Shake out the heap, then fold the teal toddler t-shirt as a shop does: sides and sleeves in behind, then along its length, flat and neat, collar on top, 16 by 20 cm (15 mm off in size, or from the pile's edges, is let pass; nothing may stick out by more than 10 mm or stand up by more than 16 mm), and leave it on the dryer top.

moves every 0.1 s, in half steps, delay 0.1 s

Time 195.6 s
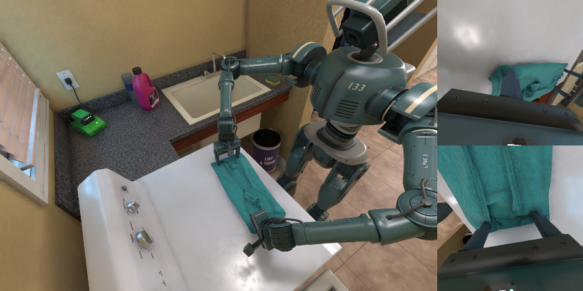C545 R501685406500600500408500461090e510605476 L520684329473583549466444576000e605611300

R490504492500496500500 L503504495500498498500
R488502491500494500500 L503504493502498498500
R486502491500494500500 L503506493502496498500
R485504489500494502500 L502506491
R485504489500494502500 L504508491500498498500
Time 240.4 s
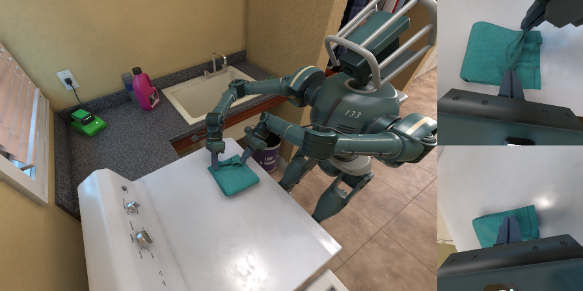C545 R486678389494584447460547579002e518638487 L517678399444571457462524589002e569611356

R498500502500500500509 L500500500500500500508
R497498505500500500517 L500502502500500500511
R497498507
R497498507 L498500500
hold
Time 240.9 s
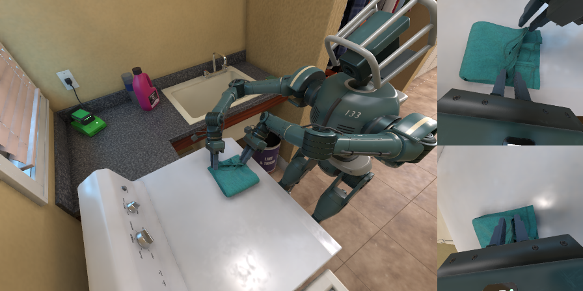C545 R486678390494584447460547579022e518638488 L517678399445572457462524589018e569611357

hold
R499496504 L505496503
R500490508 L510490506
R501480512 L514482509
R503474514500500500503 L516478509
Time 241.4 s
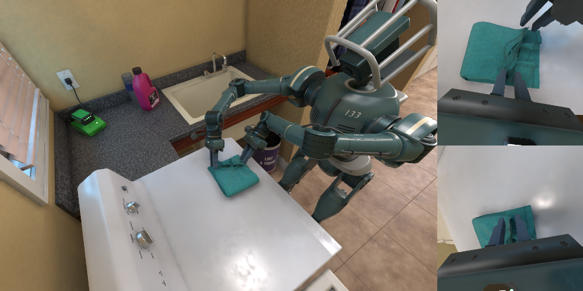C545 R486676391494584447460547579022e519637490 L518677400445572457462524589018e569610357

R503472512 L514476507
R500474510500500500504 L512476506500500500505
R501478506502496500500 L508476498504498501500
R502480502502492498504 L506478488509494502504
R504480499503486497500 L505478478515488501500
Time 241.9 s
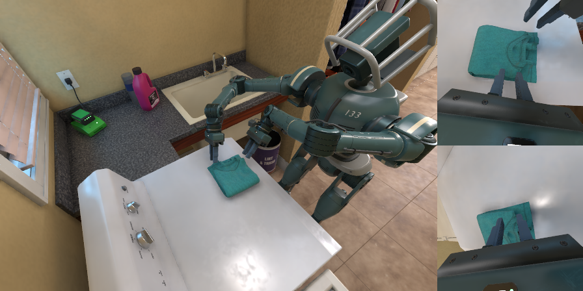C545 R486669394495585447459547578031e519634491 L521670401445572458461522589027e570606354

R504482499506480499504 L508480473521486501503
R504486499506478499500 L509486469523484503500
R504492499506478499505 L509492469525484502504
R506496501504478501500 L507498470525482500500
R506500501501478506504 L507502470524482499504
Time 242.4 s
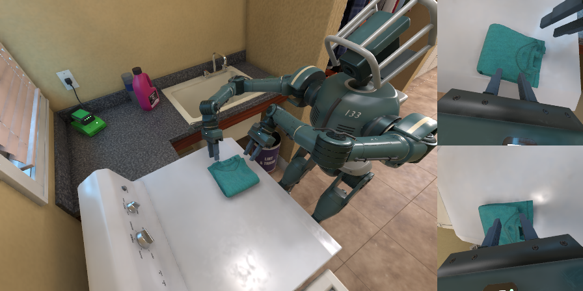C545 R487666394506587451445544571041e517633486 L523666393449579466449503586034e573606340

R506500499500478508500 L507502470524480499500
R506502499500478508505 L507502468526480498504
R508500498500476508500 L506504466528480498500
R510500498500476508505 L506504466528478498505
R510500500500476510500 L507504468529478500500
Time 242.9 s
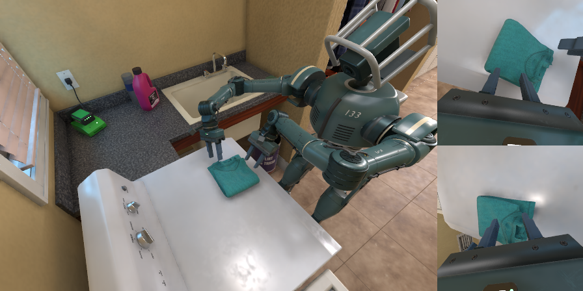C545 R489666394510588453428539558054e517633485 L525667385456587478433484573046e578611326

R510502500500474510504 L505502470529478500504
R512502499500472510500 L503502470528478498500
R512502497500472508505 L500504473530478497504
R514500497500472510500 L497504480531476499500
R514500497500472510504 L496502482528476498503
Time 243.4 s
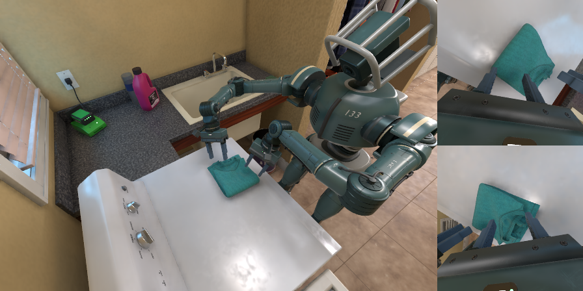C545 R492666393513589456413532537064e516633484 L526668377460592494420468551055e585617313

R514500499500472510500 L495502487523476495500
R514502499500472510505 L493504487518474490503
R514502499500472510500 L491504488516472488500
R514502499500472510504 L493504487516470488503
R514500497500472510500 L493504487518470488500
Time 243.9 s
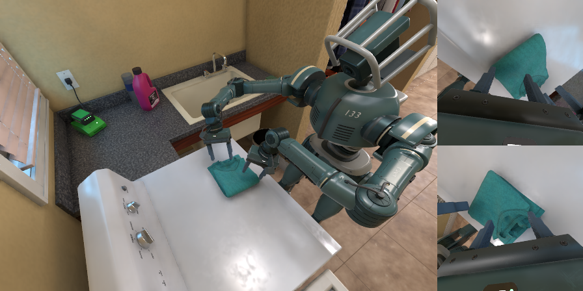C545 R496666393516590460403522513076e516633482 L524668373467594504408467522064e587621311

R514500497500470510505 L491504490518470488503
R514500499500472510500 L490504490518470488500
R512502499498472511505 L490504492518472488504
R512502499500472508500e497490495 L491504490516472488500
R512502497500472508504e497490495 L490504490516472488500e500506500
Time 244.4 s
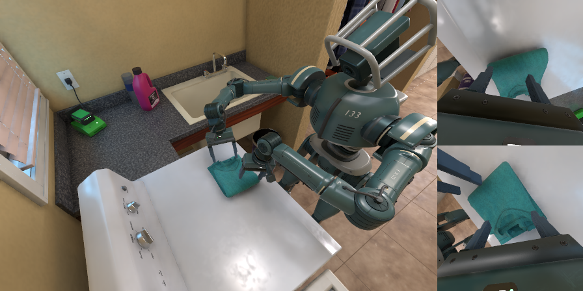C545 R500667392517592464402513486087e515633481 L521669370477597512403478491071e587625311

R510500498500474510500e499498494 L490504492516472488500
R512500499500476510505 L490502494516472490506
R510500500500476508500 L493504495516472490500
R508502500500476508504 L492504494516474490503
R506500499500476508500 L492502494514476491500
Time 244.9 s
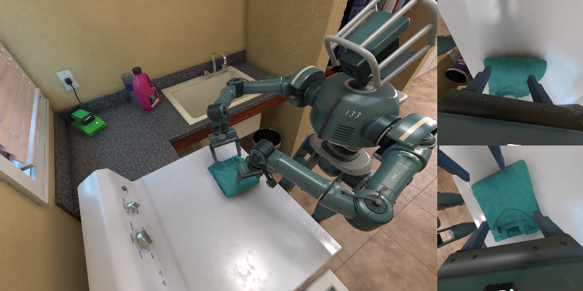C545 R503667392517593468407504463099e515632480 L519671368483596521407492463080e587627310

R506500499500480508500 L495502497512478491500
R504500499501488504500 L498502498507486494500
L500500500503496497500
hold
hold
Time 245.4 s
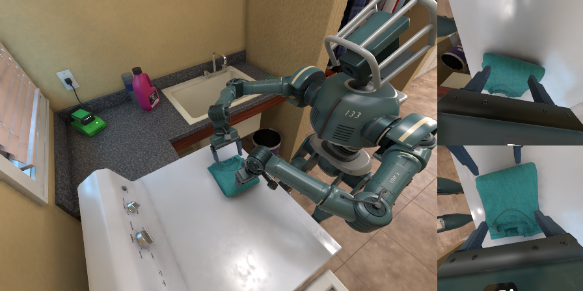C545 R504667392517594470413500452100e515632479 L518671368486595527412501452080e587628310

R496504509503500503494 L500502498
R492508518507500505487
R489512523510500506500 L498504498
R485512526512500508494 L498504500500500500503
R486514530514502507500 L498506500
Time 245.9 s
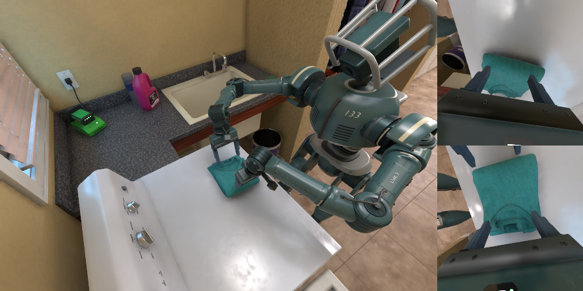C545 R502669396513596476413500451082e515631480 L518671367486595527412500452080e587628310

R484514530512502508494 L500506500
R486516528512500506500 L500506498
R487516525512500506493 L500504498
R490516519510500506500 L498506498
R493518514507500505500 L498506498
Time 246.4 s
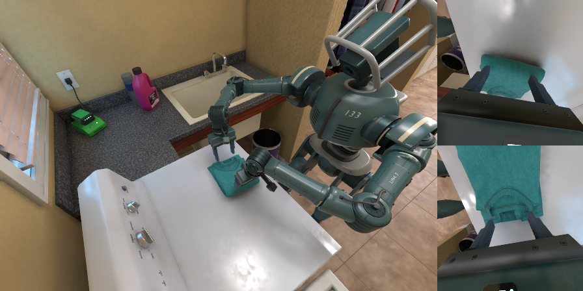C545 R498673403507599486412500452068e515631482 L518673367486595527412500452083e587629310

R497520507505500503500 L500506500500500502500
R498522502505500503500 L500504500
R498524502505500503500 L500504498
R498526502505500503500 L498504498500500500503
R498526502 L498504500
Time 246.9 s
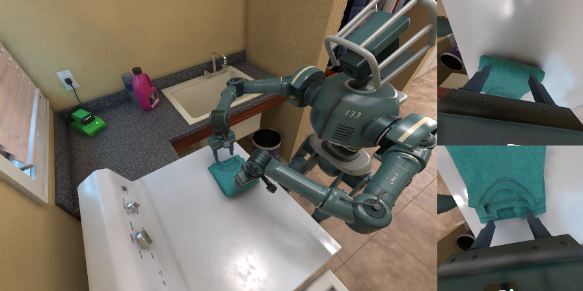C545 R497679405504600491412500452068e515633481 L517674367485595527412500452083e588630310

R500524500502500502500 L500504500
R500518500
R500514500502500502497
hold
R500504500500500500500
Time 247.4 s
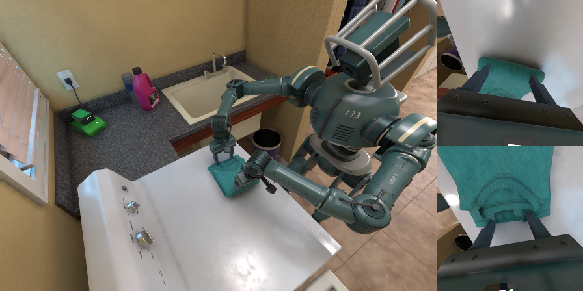C545 R497684405503600494412500452065e515634481 L517675367485595527412500452086e588630310

R500502500500500500491
hold
hold
R500500500500500500503
R500500500500500500494
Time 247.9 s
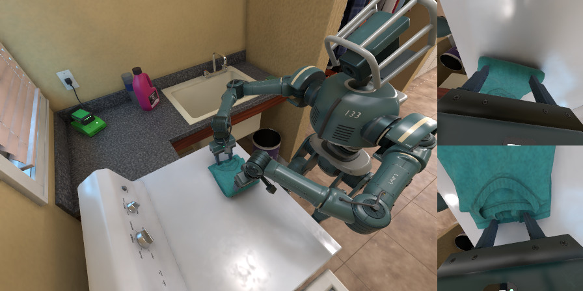C545 R497684405503600494412500452056e515635481 L517675367485595527412500452086e588630310

hold
hold
hold
R500500500500500500492
hold
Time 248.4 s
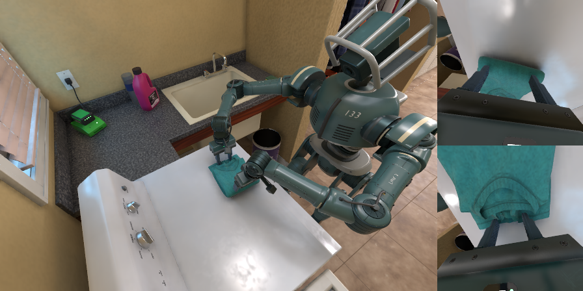C545 R497684405503600494412500452045e515635481 L517675367485595527412500452086e588630310

hold
hold
R500500500500500500493
hold
hold
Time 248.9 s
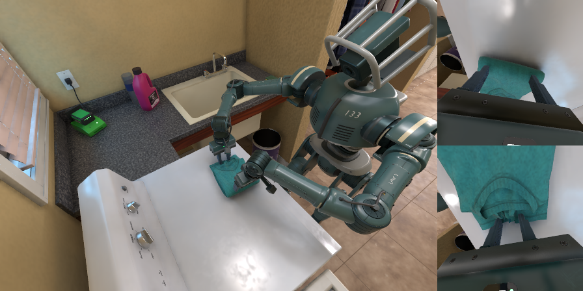C545 R497684405503600494412500452035e515635481 L517675367485595527412500452086e588630310

hold
R500500500500500500492
hold
hold
hold
R500502500500500500493
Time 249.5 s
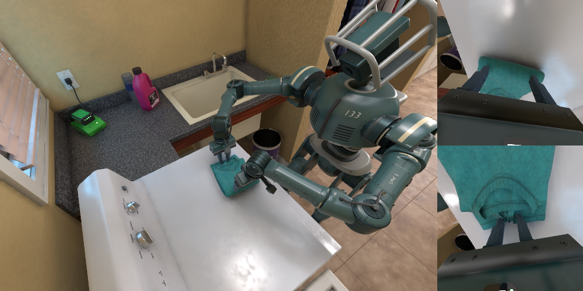C545 R497684405503600494412500452027e515635481 L517675367485595527412500452086e588630310

hold
hold
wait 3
R498500500500500498503
R498502500500500498508
hold
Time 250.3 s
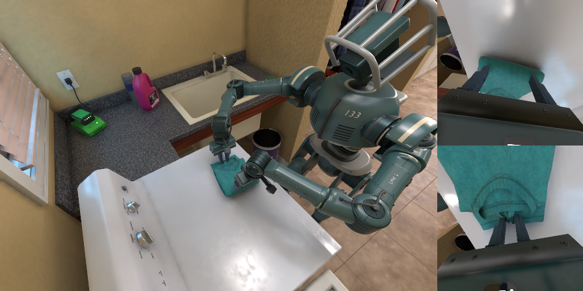C545 R497684405504600493412500452027e516635481 L517675367485595527412500452086e588630310

R500502500500500500506
hold
R500500500500500500505
hold
R500500500500500500506
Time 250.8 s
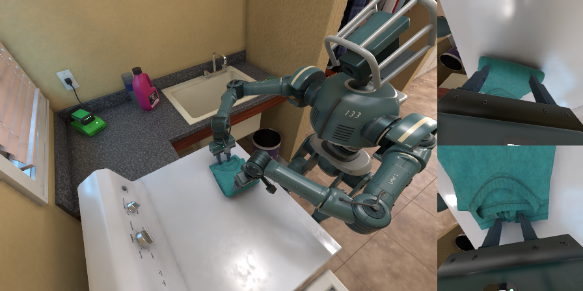C545 R497685405504600493412500452039e516635481 L517675367485595527412500452086e588630310

hold
R500500500500500500506
hold
hold
hold
R500502498500500500503
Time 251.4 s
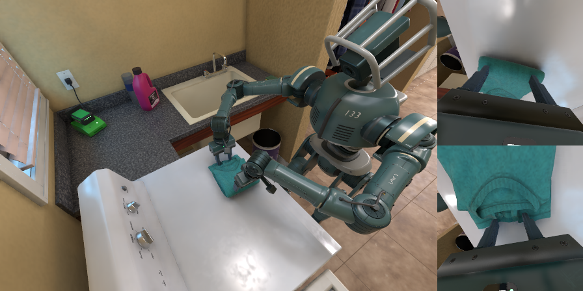C545 R497685405504600493412500452051e516635481 L517675367485595527412500452086e588630310

R502502498500500500506
R502502500
R500502500502498502500
R498498502
R498492502505500503500
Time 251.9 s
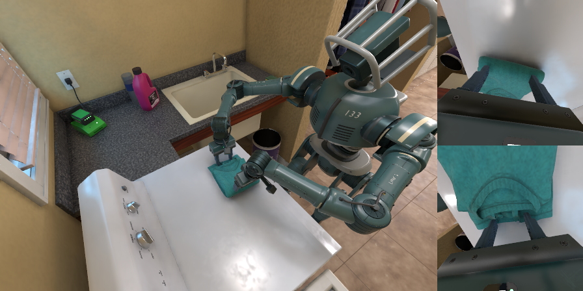C545 R497685405503600494413500451057e515635480 L517675367485595527412500452086e588630310

R499488504507500505500
R497488505507500505500
R497494503505500503500
R497502503505500503500
R498508502505500503500
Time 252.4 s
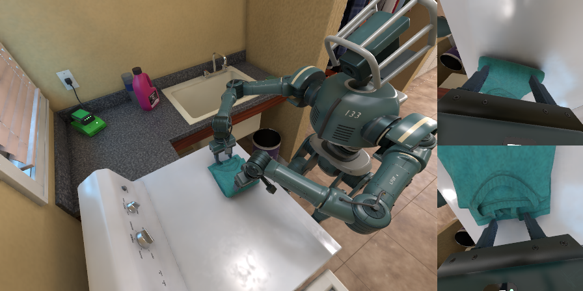C545 R496683406500600500413500451057e515633479 L517675367485595527412500452086e588630310

R499510504504500501500
R499510504504500501500
R498508502
R498504502502500502500
hold
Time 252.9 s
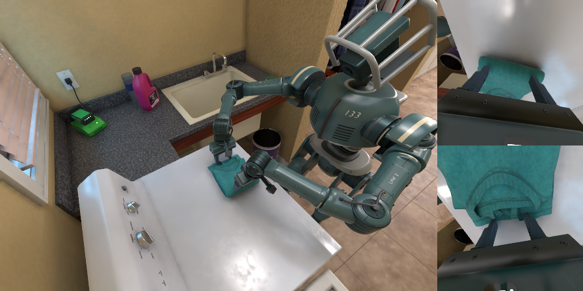C545 R496685407499600503413500451057e515634478 L517675367485595527412500452086e588630310

R500500500
hold
hold
R500502500
hold
R500504500
hold
R500504500
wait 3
L498506500
R500504500 L498512502
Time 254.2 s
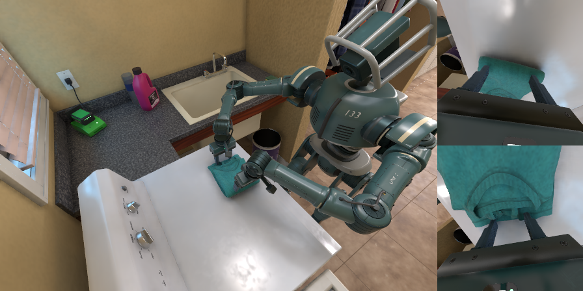C545 R496685407498600503413500451057e515634478 L517675367485595527412500452086e588630310

L498514502
L498514502
L497512505
L497510505
L495508505
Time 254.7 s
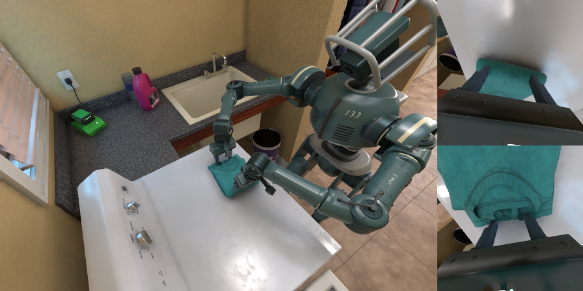C545 R496685407498600503413500451057e515634478 L517678368485595527412500452086e587632311

L495506505
L495506507
L495506507
L495506507
L495506507
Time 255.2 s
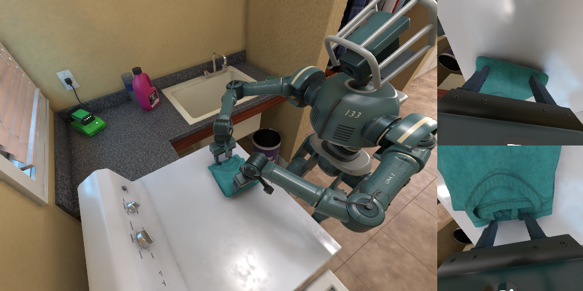C545 R496685407498600503413500451057e515634478 L516680369485595527412500452086e586632312

L495506507
L495504507
L495504507
L497504505
L497504505
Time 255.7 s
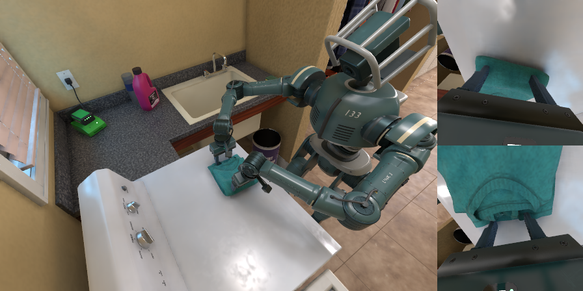C545 R496685407498600503413500451057e515634478 L515681371485595527412500452086e585633314

L497504505
hold
hold
L498500500
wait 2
L500506500
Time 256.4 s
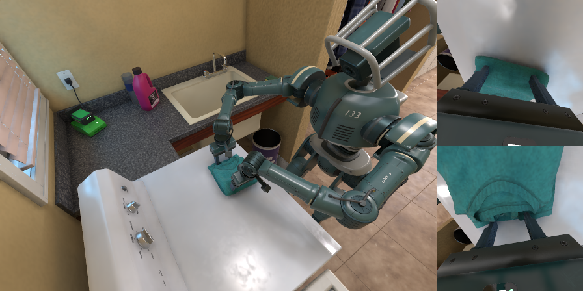C545 R496685407498600503413500451057e515634478 L514681372485595527412500452086e584633315

L498510502500500498500
L498510502
L498508502
L500508500
R500506500
